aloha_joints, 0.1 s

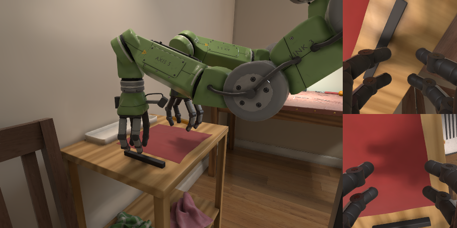R joints -31 -34 86 52 133 129 -1, 394 -7 77, 1 0 -100, -97 24 -1, 60, tips 18 -38 147, 18 38 147, -18 38 147, -18 -38 147. L joints -1 -26 62 75 56 -143 -9, 435 189 65, 0 0 -100, -40 92 0, 28, tips 18 26 145, 18 -18 145, -18 -18 145, -18 18 145. Torso joints 703. Base. Camera 78 572 298, 51 -81 -27, -85 -53 -1
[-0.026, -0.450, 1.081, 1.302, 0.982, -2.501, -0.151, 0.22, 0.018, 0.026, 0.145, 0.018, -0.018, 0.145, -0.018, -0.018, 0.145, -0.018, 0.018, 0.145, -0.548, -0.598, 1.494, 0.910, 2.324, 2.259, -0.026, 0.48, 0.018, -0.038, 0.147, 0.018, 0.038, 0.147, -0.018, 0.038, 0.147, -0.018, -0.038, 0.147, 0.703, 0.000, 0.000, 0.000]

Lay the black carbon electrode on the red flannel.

[-0.090, -0.379, 1.013, 1.300, 0.987, -2.508, -0.409, 0.18, 0.018, 0.024, 0.145, 0.018, -0.019, 0.145, -0.018, -0.019, 0.145, -0.018, 0.019, 0.145, -0.580, -0.713, 1.487, 0.989, 2.364, 2.199, -0.111, 0.48, 0.018, -0.038, 0.147, 0.018, 0.038, 0.147, -0.018, 0.038, 0.147, -0.018, -0.038, 0.147, 0.703, 0.000, 0.000, 0.000]
